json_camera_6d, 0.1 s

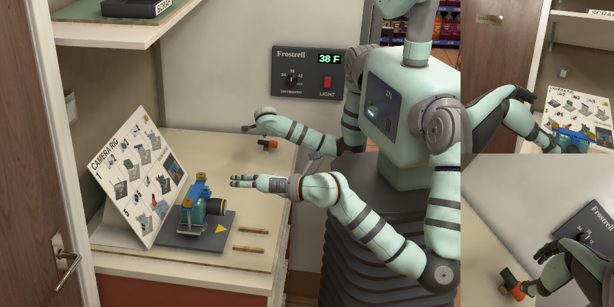R 129 -91 1924, 7 58 81, 8 -82 57, 44, tips 13 11 104, 18 68 105, 4 68 105. L 54 66 1257, -42 2 91, 91 5 42, 81, tips 13 10 103, 18 -89 104, 3 -89 105. Base. Camera 952, -1 -88 -48
{"right": {"position": [0.129, -0.091, 1.924], "rotation": [-0.994, -0.028, 0.105, 0.084, -0.816, 0.571], "gripper": 0.044, "thumb": [0.013, 0.011, 0.104], "index": [0.018, 0.068, 0.105], "middle": [0.004, 0.068, 0.105]}, "left": {"position": [0.054, 0.066, 1.257], "rotation": [0.033, -0.999, 0.039, 0.905, 0.046, 0.422], "gripper": 0.081, "thumb": [0.013, 0.010, 0.103], "index": [0.018, -0.089, 0.104], "middle": [0.003, -0.089, 0.105]}, "base": [0.000, 0.000, 0.000]}

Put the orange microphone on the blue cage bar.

{"right": {"position": [0.132, -0.078, 1.947], "rotation": [-0.984, -0.087, 0.155, 0.166, -0.765, 0.623], "gripper": 0.044, "thumb": [0.013, 0.011, 0.104], "index": [0.018, 0.068, 0.105], "middle": [0.004, 0.068, 0.105]}, "left": {"position": [0.054, 0.066, 1.257], "rotation": [0.033, -0.999, 0.038, 0.905, 0.046, 0.422], "gripper": 0.081, "thumb": [0.013, 0.010, 0.103], "index": [0.018, -0.089, 0.104], "middle": [0.003, -0.089, 0.105]}, "base": [0.000, 0.000, 0.000]}
